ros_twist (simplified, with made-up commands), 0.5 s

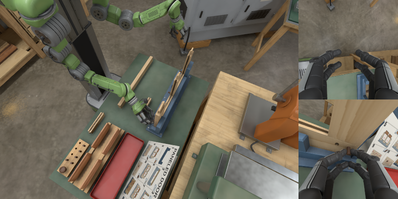R 601 -241 67, 86 -24 -44, -1 -89 46, 5, tips 18 -9 147, 18 11 147, -18 6 146, -18 -5 146. L 496 391 170, 26 24 -94, 97 -7 25, 34, tips 19 25 146, 18 -25 146, -18 -26 147, -18 25 147. Base. Camera 712 -497 972, -19 38 -91, 88 47 1

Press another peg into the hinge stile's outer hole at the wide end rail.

right_twist: {linear: {x: -0.004, y: 0.001, z: -0.001}, angular: {x: 0.00, y: 0.00, z: 0.00}}
right_gripper: {position: 0.013}
right_thumb: {thumb_x: 0.000, thumb_y: -0.024, thumb_z: 0.006}
right_index: {index_x: 0.000, index_y: 0.032, index_z: 0.009}
right_middle: {middle_x: 0.000, middle_y: 0.027, middle_z: 0.008}
right_ring: {ring_x: 0.000, ring_y: -0.027, ring_z: 0.008}
left_twist: {linear: {x: 0.000, y: 0.000, z: 0.000}, angular: {x: 0.00, y: 0.00, z: 0.00}}
left_gripper: {position: 0.034}
left_thumb: {thumb_x: 0.000, thumb_y: 0.000, thumb_z: 0.000}
left_index: {index_x: 0.000, index_y: 0.000, index_z: 0.000}
left_middle: {middle_x: 0.000, middle_y: 0.000, middle_z: 0.000}
left_ring: {ring_x: 0.000, ring_y: 0.000, ring_z: 0.000}
cmd_vel: {linear: {x: 0.000, y: 0.000}, angular: {z: 0.000}}
